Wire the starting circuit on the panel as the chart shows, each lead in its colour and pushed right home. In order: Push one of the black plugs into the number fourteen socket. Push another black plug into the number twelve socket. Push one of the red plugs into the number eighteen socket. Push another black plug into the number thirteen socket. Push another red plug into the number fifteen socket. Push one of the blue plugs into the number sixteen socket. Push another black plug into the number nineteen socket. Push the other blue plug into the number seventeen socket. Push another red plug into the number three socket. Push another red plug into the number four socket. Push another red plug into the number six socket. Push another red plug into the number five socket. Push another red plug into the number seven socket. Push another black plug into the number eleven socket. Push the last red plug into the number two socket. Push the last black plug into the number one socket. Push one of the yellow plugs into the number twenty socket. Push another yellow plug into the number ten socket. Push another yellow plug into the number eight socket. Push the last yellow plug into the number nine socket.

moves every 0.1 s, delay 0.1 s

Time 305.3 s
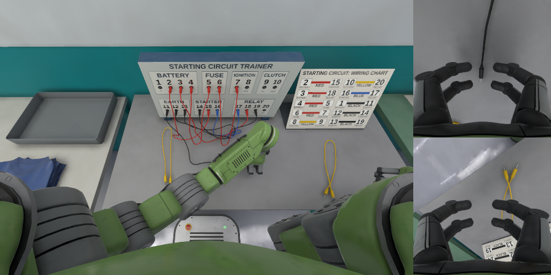C560 R657650286503600506412500548033t519476631i518524631m482524631r482476631e585609257 L547679319507600500498500600033t519525631i518476631m482476631r482524631e482619270 E500560

L498519498500502500500i500505500m500505500r500495500
L498518498500502500500t500497498i500506497m500506497r500494497
L499516499t500501500i500501500m500501500r500499500
L499514499t500500499i500504499m500504499r500496499
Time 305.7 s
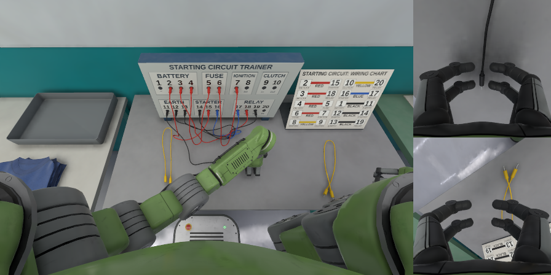C560 R657650286503600506412500548033t519476631i518524631m482524631r482476631e584609257 L547687319506600500501500600021t519519630i518481630m482481630r482519630e482620270 E500560

L499510499500500499500t500494497i500512495m500512495r500488495
L499506499t500496501i500503501m500502501r500498501
Lt500495499i500506498m500506498r500494498
Lt500499501i500501500m500502500r500498500
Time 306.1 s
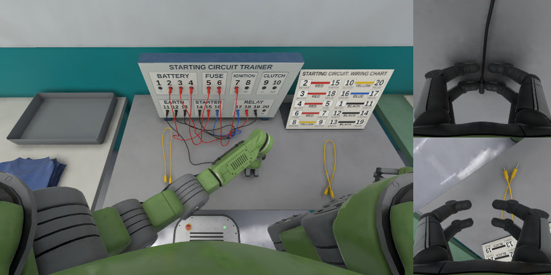C560 R657650286503600506412500548033t519476631i518524631m482524631r482476631e584609257 L547691319507600500501500600009t519514628i518490627m482488628r482512628e482621271 E500560

Lt500501502i500496502m500497502r500503502
Lt500498503i500502503
Lt500497502m500497502r500502502
Lt500497502
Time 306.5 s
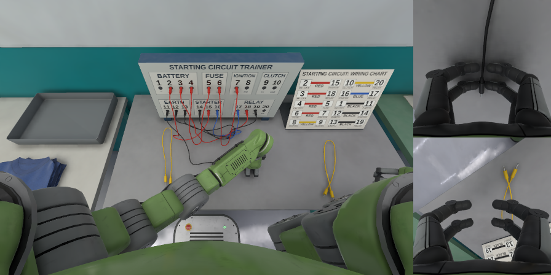C560 R657650286503600506412500548033t519476631i518524631m482524631r482476631e585609257 L547691319507600500501500600008t519513629i518489629m482486630r482514630e483621271 E500560

Lt500496501i500504501
Lt500497501i500504501
Lt500497501i500504501
L498504499t500497501i500504501
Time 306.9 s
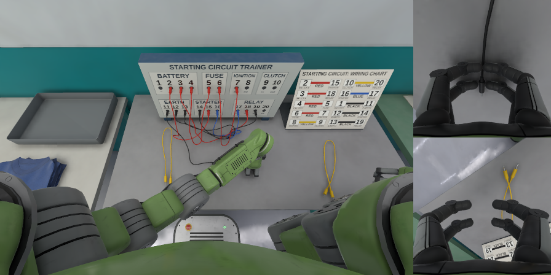C560 R657650286503600506412500548033t519476631i518524631m482524631r482476631e585609257 L547691319507600500501500600000t519508630i518493630m482485630r482514631e483621271 E500560

Li500505500
Lt500498499i500505498m500505498r500495498
Lt500491494i500516490m500516492r500484491
Lt500485488i500524481m500524484r500476483
Lt500484488i500525480m500523484r500477483
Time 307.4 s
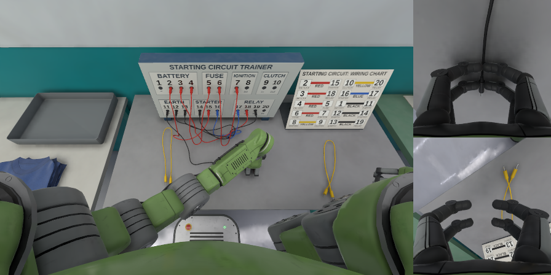C560 R657650286503600506412500548033t519476631i518524631m482524631r482476631e585609257 L547691319507600500501500600000t519508630i518493630m482488629r482511629e483621271 E500560

Lt500483488i500526480r500476483
Lt500483487i500526479m500524483r500476482
Lm500525482
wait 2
L498492498r500475482
L497479498
L496462497500498500500i500526479
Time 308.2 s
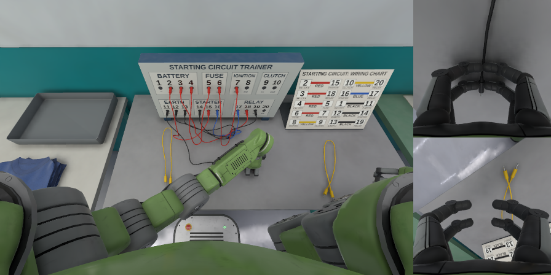C560 R657650286503600506412500548033t519476631i518524631m482524631r482476631e585609257 L547690319507600500501500600000t519507630i518494630m482488629r482511629e482621271 E500560

L491453496500495500500t499482487r500475481
L480449496500490500500
L468449499500486500500
L461451504499482501500t500482486i500527478m500525482
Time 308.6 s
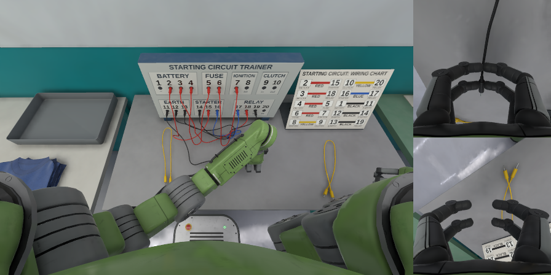C560 R656650286503600506412500548033t519476631i518524631m482524631r482476631e584609257 L543673318508600501494500600000t518507631i518494630m482488629r482511630e479619268 E500560

L459452509499480501500r500474481
L455457513499478501500
L450464515499476501500m500526481
L446470517499475501500t500481485i500527477r500474480
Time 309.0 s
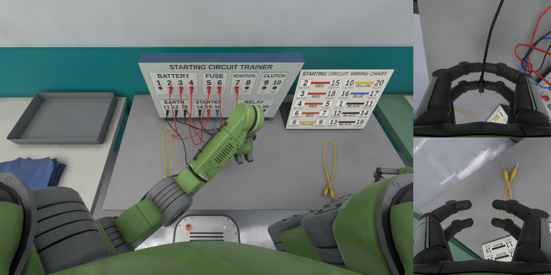C560 R657650286503600506412500548033t519476631i518524631m482524631r482476631e585609257 L527654321508600503468500595000t518507631i518494630m482488630r482510630e471615266 E500560

Re501501500 L444474517500475500500e478484496
Re501502500 L442477517501474500500i500528477e478485495
L441479517502473500500
L441480517505474498500
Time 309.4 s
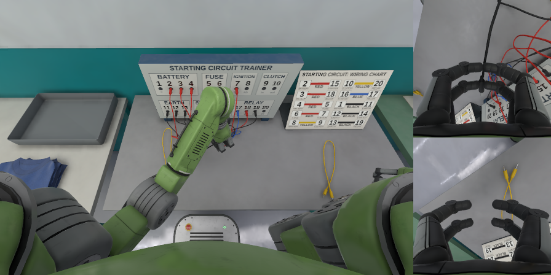C560 R657652286503600506412500548033t519476631i518524631m482524631r482476631e585611257 L505644328508600506437501578000t518507631i518494631m482489630r482510630e461611264 E500560

L441479517508474496500r500474479
L442479517506474497500
L442479517503475499500
L442478518503476500500
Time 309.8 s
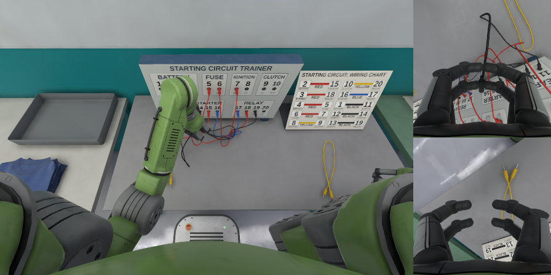C560 R657652286503600506412500548033t519476631i518524631m482524631r482476631e585611257 L482636335509598517413499550000t518507631i518494631m482489630r482510630e454612261 E500560

L442479518505476499500
L442482521504478500500
L446486526501480500500
L457498537496482500500
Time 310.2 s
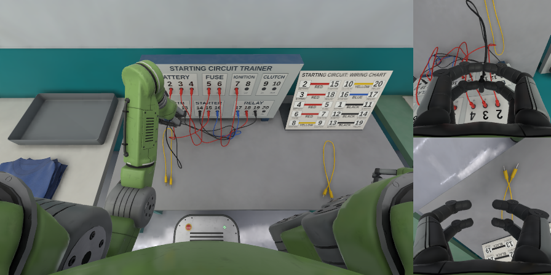C560 R657652286503600506412500548033t519476631i518524631m482524631r482476631e585611257 L459628343504597524402500520000t518507631i518495631m482488630r482510630e449609264 E500560

L471511546492485500500
L486517546490491501500
L494516541491496501500
L498510529495499501500m500527480
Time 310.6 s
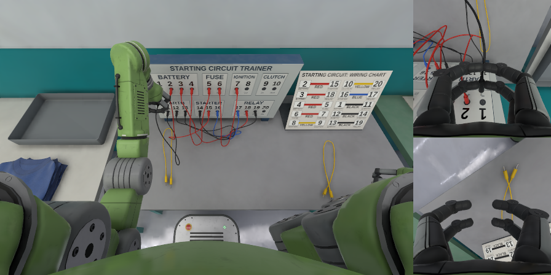C560 R657652286503600506412500548033t519476631i518524631m482524631r482476631e585611257 L446631359501599514400501500000t518507631i518495631m482488630r482510630e447604282 E500560

L499503518
L500499508
hold
hold
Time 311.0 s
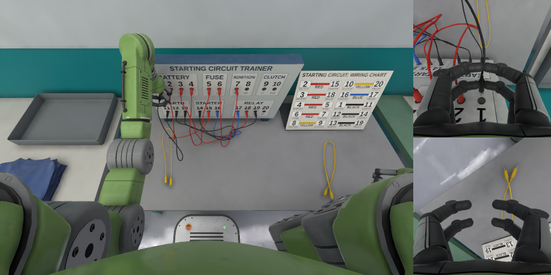C560 R657652286503600506412500548033t519476631i518524631m482524631r482476631e585611256 L446634368500600508400500499000t518507631i518495631m482489630r482511630e447601291 E500560

hold
hold
hold
L498499499
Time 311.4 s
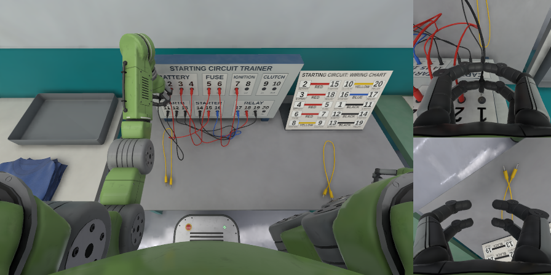C560 R657652286503600506412500548033t519476631i518524631m482524631r482476631e585611257 L446634369500600509400500499000t518507631i518495631m482489630r482511630e447602292 E500560

hold
L498500499
hold
hold
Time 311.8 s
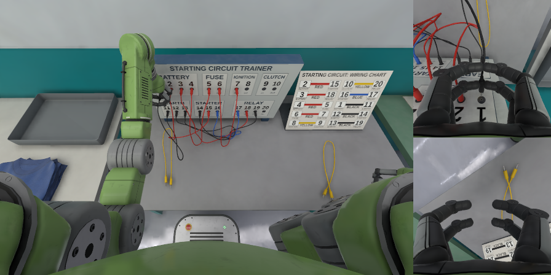C560 R657652286503600506412500548033t519476631i518524631m482524631r482476631e585611257 L446634369500600509400500499000t518507631i518495631m482489630r482511630e447602292 E500560

L499499499
L499498499
L498495500
L498494501
L498496504e500494505
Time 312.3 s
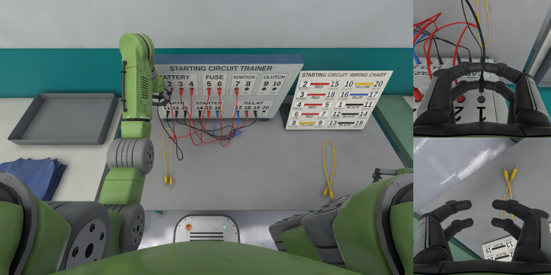C560 R657652286503600506412500548033t519476631i518524631m482524631r482476631e585611257 L446633369500600509400500499000t518507631i518495631m482489630r482511630e447601292 E500560

L499499506e500494506
L499500508e500495508
L499500507e500498508
L499499503e500499505
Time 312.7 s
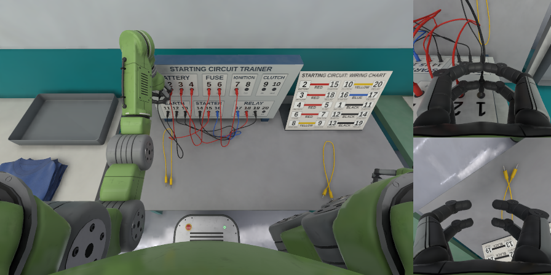C560 R657652286503600506412500548033t519476631i518524631m482524631r482476631e585611257 L446633372500600509400500499000t518507631i518495631m482488630r482510630e447600294 E500560

Le500500502
hold
hold
hold
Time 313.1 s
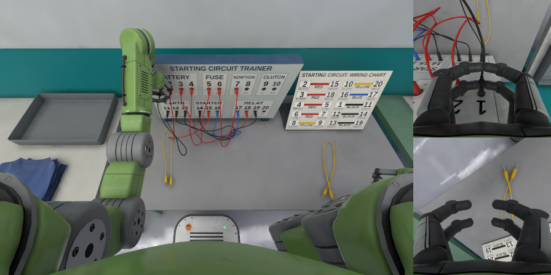C560 R657652286503600506412500548033t519476631i518524631m482524631r482476631e585611257 L446632373500600509400500499000t518507631i518495631m482489630r482510630e447599295 E500560

L499499502
L499499506
L499499509
L498498510r500473479
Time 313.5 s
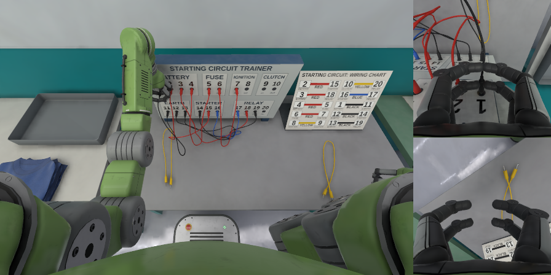C560 R657652286503600506412500548033t519476631i518524631m482524631r482476631e585611257 L446633374500600509400500499000t518507631i518495631m482489630r482511630e447599297 E500560

L498499509
hold
hold
hold
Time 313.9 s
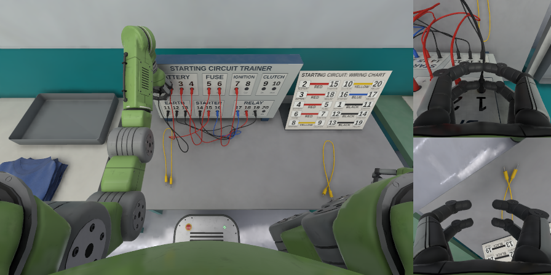C560 R657652287503600507412500548033t519476631i518524631m482524631r482476631e585611258 L446632377500600509400500499000t518507631i518495631m482489630r482510631e446598300 E500560

hold
hold
R494506503499514500500 L499500503i500527478m500526481r500474480
R489512505499529500500 L499500500t500489490i500517486m500518487r500482487
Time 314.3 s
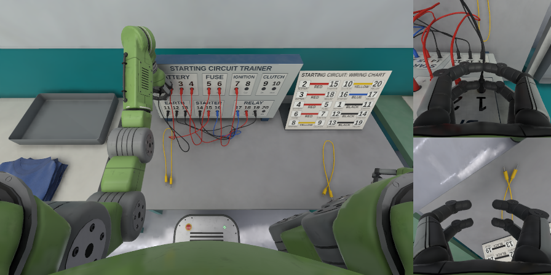C560 R657652287503600506413500549033t519476631i518524631m482524631r482476631e585611258 L446632376500600509400500499000t518507631i518495631m482489630r482510631e446599300 E500560

R487515506500537500500 L499500499t500501496i500500496m500504496r500496496
R488513505500538500500 L499498497t500508499i500490500m500496500r500505500
R490512504500538500500 L499491491t500509500i500488500m500495501r500506500
R490512503500538500500 L499484480501500500500m500494501r500507501
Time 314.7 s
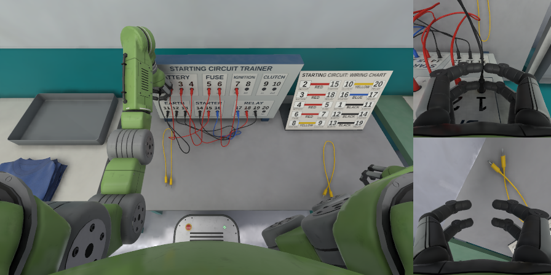C560 R652658288506600503448500585033t519476631i518524631m482524631r482476631e580613256 L446632375500600509400500499005t518512629i518491629m482488629r482512630e447599297 E500560

R490511501501538500500 L499479464504500500500t500503501i500495501m500497501r500503501
R490510501501538499500 L498479452507501500500i500499500
R491509501500538499500e494501500 L491482445509503500500t500499500e497506441
R491510502500538500500e495501502 L481487449509504501500i500501500e495512447
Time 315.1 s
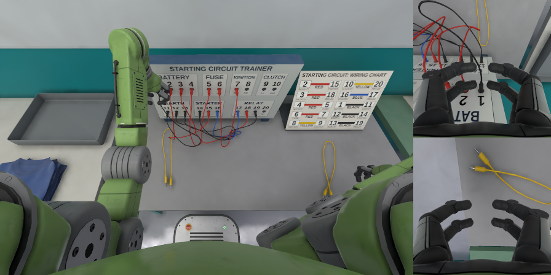C560 R649663289507600500500500600033t519476631i518524631m482524631r482476631e576613256 L445624360499598517400499500018t518517631i518483631m482483631r482516631e447599285 E500560

R491509504500538500500e496500502 L464494477503504501500e489507482
R490511505500538500500e498502502 L449503506495505501500t500503500i500497500m500498500r500503500e483494514
R491510506500538500500 L438509514491506501500t500509500i500492500m500492500r500508500
R491511506500538500500 L436516503491506501500t500508500
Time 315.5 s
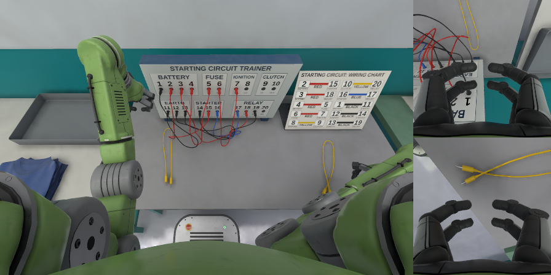C560 R646668291506600496552500586033t519476631i518524631m482524631r482476631e574614259 L430623354500598520400498507019t518518631i518483631m482483631r482518631e442602276 E500560

R490511503500538500500 L437518488492506500500
R491510500500538499500 L439517477494506500500
R490511500501538499500 L441517469496506500500
R490512502501538500500 L444518466498506500500
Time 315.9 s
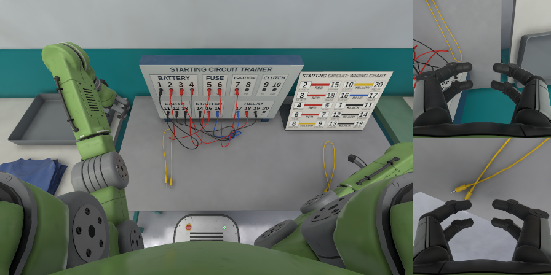C560 R642673292503600493588500547033t519476631i518524631m482524631r482476631e573613257 L405630348502600509401500516032t518525631i518476631m482476631r482524631e433598277 E500560

R489514504501538500500 L448517463500507501500
R488516505500536500500 L451517460500507501500
R488516505500523500500 L453516456500507501500
R490512504 L454515454499506501500
